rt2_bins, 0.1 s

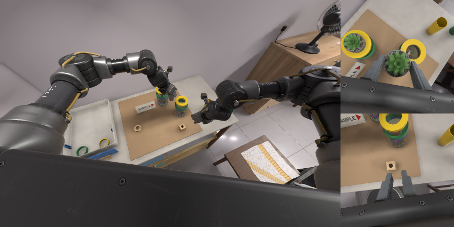R 468 -96 1033, 38 25 -89, 55 -83 0, 20. L 617 61 1057, 40 -27 -87, -57 -82 -1, 56. Base. Head 7 57. Camera 120 8 1586, 54 6 -84, 12 -99 0

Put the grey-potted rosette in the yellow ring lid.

0 128 128 128 128 128 128 209 127 121 128 127 128 125 141 128 128 128 128 128
